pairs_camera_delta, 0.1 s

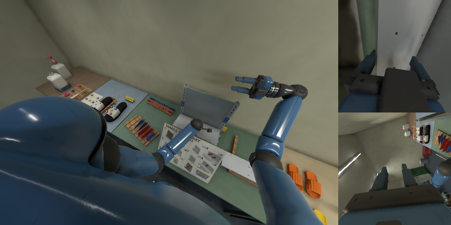R 316 -135 533, -93 -25 26, 2 69 73, 40. L 208 138 886, 20 29 94, 44 -88 18, 94. Base. Camera 926, 0 -62 -79

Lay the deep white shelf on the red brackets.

R: position x=+0 y=+0 z=+0 | L: position x=+0 y=+8 z=+10 rotation rx=-0.5 ry=-0.2 rz=+0.2 grip=-1 | base forward=+0 left=+0 turn_left=+0.0
